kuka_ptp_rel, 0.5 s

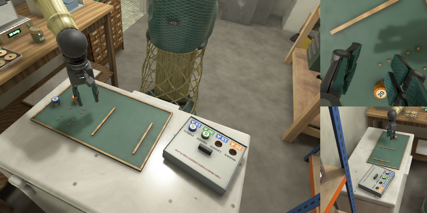R joints 127 41 41 110 -69 -61 14, 705 -226 104, 0 1 -100, 61 -79 0, 48. Torso joints 636. Base. Camera 1206 153 694, -67 -12 -73, -24 97 7

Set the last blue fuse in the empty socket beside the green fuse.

PTP_REL {A1 1.56, A2 11.81, A3 -1.72, A4 -1.80, A5 -3.70, A6 -5.44, A7 -36.49}
